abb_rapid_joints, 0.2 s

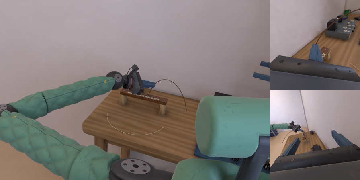R joints 71 43 -50 101 -61 39 -41, 843 -73 312, 27 96 -7, 96 -26 12, 110. L joints 73 81 -72 113 -49 22 111, 775 392 152, 66 -71 -25, -74 -54 -40, 0. Torso joints 469. Camera -387 105 780, 83 27 -49, 34 -94 7
T_ROB_R: MoveAbsJ [70.5,43.4,-49.9,101.3,-60.6,39.4,-41.3], vmax, fine, tool0;
T_ROB_R: g_MoveTo 110.0;
T_ROB_L: MoveAbsJ [72.7,81.0,-71.9,113.5,-49.1,21.9,110.8], vmax, fine, tool0;
T_ROB_L: g_MoveTo 0.0;
Set_torso [469.0];

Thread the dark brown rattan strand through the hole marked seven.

T_ROB_L: MoveAbsJ [72.4,81.2,-71.9,113.6,-49.0,21.4,110.5], vmax, fine, tool0;
